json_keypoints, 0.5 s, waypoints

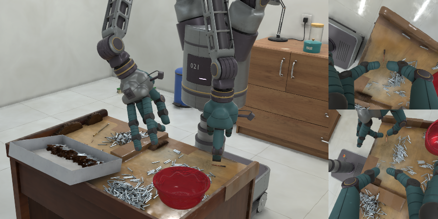R 675 178 153, -36 43 -83, 91 36 -21, 22, tips 0 -27 232, 37 165 206, 0 23 234, -37 165 206. L 585 380 45, -4 -1 -100, 88 48 -4, 19, tips 0 25 208, 37 -164 207, 0 -23 211, -37 -164 206. Camera 1824 1073 757, -74 -57 -35, -62 78 3
{"right": {"points": [718.1, 126.6, 252.5, 656.1, 170.3, 157.3, 693.8, 185.2, 148.6], "thumb": [0.0, -26.5, 231.8], "index": [36.8, 164.6, 206.1], "middle": [0.0, 23.3, 234.5], "ring": [-36.8, 164.6, 206.1]}, "left": {"points": [589.2, 381.7, 165.2, 602.0, 389.3, 44.5, 567.7, 370.5, 46.0], "thumb": [0.0, 25.0, 208.0], "index": [36.8, -164.2, 206.5], "middle": [0.0, -22.5, 211.1], "ring": [-36.8, -164.3, 206.4]}}

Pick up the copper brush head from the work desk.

{"right": {"points": [718.3, 126.7, 252.5, 655.9, 170.4, 157.4, 693.8, 185.4, 148.6], "index": [36.9, 164.0, 206.3], "middle": [0.0, 23.9, 234.4], "ring": [-36.9, 164.0, 206.3]}, "left": {"points": [587.9, 381.8, 138.8, 601.4, 389.6, 18.3, 567.2, 371.1, 19.5], "thumb": [0.0, 25.5, 208.3], "index": [36.9, -164.3, 206.0], "middle": [0.0, -23.1, 211.2], "ring": [-36.9, -164.4, 206.4]}}
